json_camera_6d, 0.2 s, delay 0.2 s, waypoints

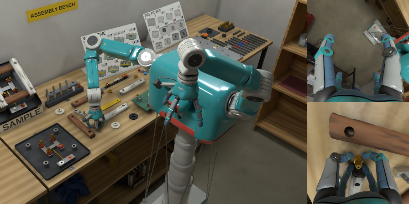R -314 131 1793, -6 78 62, -23 -62 75, 32, tips 0 -23 123, 22 0 123, 0 22 123, -23 0 123. L 92 33 1045, -7 79 61, -73 -46 51, 126, tips 0 73 123, 73 0 123, 0 -73 123, -73 0 123. Base. Camera 1240, 6 -79 -62
{"right": {"position": [-0.314, 0.131, 1.793], "rotation": [-0.972, 0.095, -0.216, -0.228, -0.618, 0.752], "gripper": 0.032, "thumb": [0.000, -0.023, 0.123], "index": [0.022, 0.000, 0.123], "middle": [0.000, 0.022, 0.123], "ring": [-0.023, 0.000, 0.123]}, "left": {"position": [0.092, 0.033, 1.045], "rotation": [-0.684, 0.412, -0.602, -0.727, -0.460, 0.510], "gripper": 0.126, "thumb": [0.000, 0.073, 0.123], "index": [0.073, 0.000, 0.123], "middle": [0.000, -0.073, 0.123], "ring": [-0.073, 0.000, 0.123]}, "base": [0.000, 0.000, 0.000]}

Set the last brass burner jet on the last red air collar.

{"right": {"position": [-0.314, 0.132, 1.794], "rotation": [-0.971, 0.098, -0.218, -0.230, -0.618, 0.751], "gripper": 0.008, "thumb": [0.000, -0.010, 0.123], "index": [0.011, 0.000, 0.123], "middle": [0.000, 0.010, 0.123], "ring": [-0.011, 0.000, 0.123]}, "left": {"position": [0.092, 0.033, 1.045], "rotation": [-0.685, 0.416, -0.598, -0.726, -0.460, 0.511], "gripper": 0.126, "thumb": [0.000, 0.073, 0.123], "index": [0.073, 0.000, 0.123], "middle": [0.000, -0.073, 0.123], "ring": [-0.073, 0.000, 0.123]}, "base": [0.001, 0.000, 0.000]}
